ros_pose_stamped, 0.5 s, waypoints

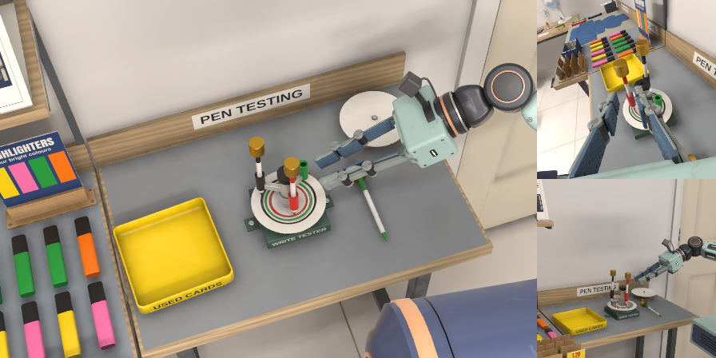R 506 107 163, 7 89 -45, 100 -8 0, 28. Base. Camera -150 302 1159, 55 -8 -83, -23 -97 -6
pose: {position: {x: 0.5065, y: 0.1065, z: 0.1625}, orientation: {x: -0.626, y: -0.579, z: -0.384, w: 0.356}}
gripper: {position: 0.0281}
base: {forward: 0.0000, left: 0.0000, turn_left: 0.000}

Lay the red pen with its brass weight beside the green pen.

pose: {position: {x: 0.5114, y: 0.1519, z: 0.1515}, orientation: {x: -0.626, y: -0.579, z: -0.383, w: 0.355}}
